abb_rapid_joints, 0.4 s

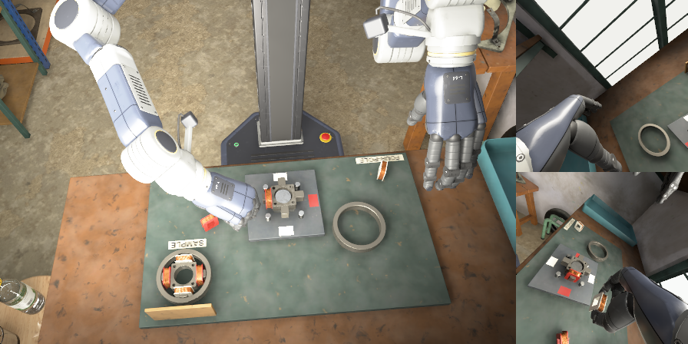R joints 37 63 -82 59 97 -64 -65, 564 -144 915, 0 1 -100, 22 98 1, 17, tips 15 24 124, 16 67 125, 6 45 63, -10 42 56, -22 41 51. L joints -4 47 -3 94 -2 -104 5, 575 153 1107, 0 0 -100, -100 0 0, 96, tips 15 12 123, 21 -106 124, 4 -106 125, -13 -107 122, -28 -104 102. Torso joints 670. Camera 923 -97 1644, -53 0 -85, 7 100 -4
T_ROB_R: MoveAbsJ [37.2,63.1,-82.1,59.3,96.6,-63.8,-65.4], vmax, fine, tool0;
T_ROB_R: g_MoveTo 16.8;
T_ROB_R: Set_thumb [15.1,24.2,124.2];
T_ROB_R: Set_index [15.8,67.2,125.3];
T_ROB_R: Set_middle [6.4,44.6,63.2];
T_ROB_R: Set_ring [-9.8,42.3,56.3];
T_ROB_R: Set_little [-21.9,41.5,51.3];
T_ROB_L: MoveAbsJ [-4.4,47.1,-2.6,93.7,-2.3,-103.9,5.5], vmax, fine, tool0;
T_ROB_L: g_MoveTo 96.0;
T_ROB_L: Set_thumb [15.0,12.0,123.1];
T_ROB_L: Set_index [21.1,-105.7,124.2];
T_ROB_L: Set_middle [4.0,-106.2,125.3];
T_ROB_L: Set_ring [-12.6,-106.9,121.5];
T_ROB_L: Set_little [-28.2,-104.4,102.2];
Set_torso [669.8];

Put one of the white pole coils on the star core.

T_ROB_R: MoveAbsJ [24.5,63.0,-81.1,53.4,98.0,-63.7,-69.7], vmax, fine, tool0;
T_ROB_R: g_MoveTo 1.7;
T_ROB_R: Set_thumb [17.0,45.8,118.2];
T_ROB_R: Set_index [18.1,47.2,118.6];
T_ROB_R: Set_middle [6.5,44.7,63.2];
T_ROB_R: Set_ring [-9.8,42.5,56.1];
T_ROB_R: Set_little [-21.2,40.6,51.9];
T_ROB_L: MoveAbsJ [-4.4,47.4,-2.6,93.7,-2.3,-104.2,5.5], vmax, fine, tool0;
Set_torso [668.2];
